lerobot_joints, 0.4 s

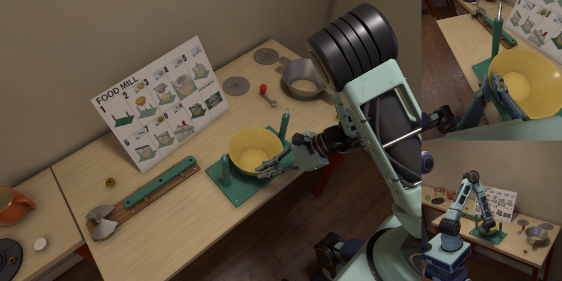R joints -5 45 -39 141 100 75 -11, 411 9 91, 47 59 -66, 87 -42 25, 8. Torso joints 374. Base. Camera 164 343 850, 48 -31 -82, -64 -76 -8
{"j1.pos": -5.3, "j2.pos": 44.6, "j3.pos": -39.3, "j4.pos": 140.9, "j5.pos": 100.4, "j6.pos": 74.6, "j7.pos": -11.0, "grip.pos": 6, "t1.pos": 374.2, "forward.pos": 0.0, "left.pos": 0.0, "turn_left.pos": 0.0}

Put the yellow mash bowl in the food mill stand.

{"j1.pos": -4.6, "j2.pos": 46.7, "j3.pos": -38.1, "j4.pos": 140.8, "j5.pos": 102.8, "j6.pos": 75.0, "j7.pos": -13.3, "grip.pos": 1, "t1.pos": 374.3, "forward.pos": 0.1, "left.pos": -0.2, "turn_left.pos": 0.0}
